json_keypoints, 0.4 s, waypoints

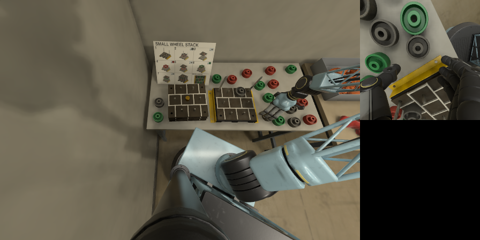R 576 -163 94, 0 1 -100, -98 19 0, 99, tips 0 -62 176, 30 60 178, 0 60 178, -30 60 178. Base. Camera -13 227 868, 29 15 -94, 45 -89 0
{"arm": {"points": [576.4, -164.6, 214.4, 634.2, -174.5, 94.2, 517.9, -151.8, 94.7], "thumb": [0.0, -61.7, 176.2], "index": [30.3, 60.1, 178.0], "middle": [0.0, 60.1, 178.1], "ring": [-30.3, 60.1, 178.3]}, "base": [0.0, 0.0, 0.000]}

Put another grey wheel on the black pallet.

{"arm": {"points": [572.2, -207.8, 200.4, 631.9, -203.7, 80.5, 512.5, -208.9, 80.4], "thumb": [0.0, -62.4, 176.1], "index": [30.3, 60.1, 177.9], "middle": [0.0, 60.2, 178.1], "ring": [-30.3, 60.1, 178.2]}, "base": [-0.1, 0.0, 0.000]}
